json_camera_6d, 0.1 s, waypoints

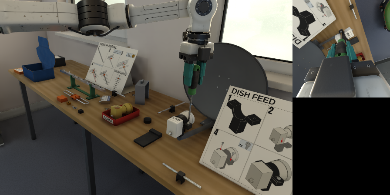R 153 -54 704, -2 92 39, -91 15 -40, 33. Base. Camera 526, 2 -92 -39
{"arm": {"position": [0.153, -0.054, 0.704], "rotation": [0.422, 0.366, -0.829, -0.906, 0.147, -0.396], "gripper": 0.033}, "base": [0.000, 0.000, 0.000]}

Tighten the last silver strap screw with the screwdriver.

{"arm": {"position": [0.153, -0.054, 0.705], "rotation": [0.988, 0.085, -0.130, -0.153, 0.383, -0.911], "gripper": 0.000}, "base": [0.000, 0.000, 0.000]}
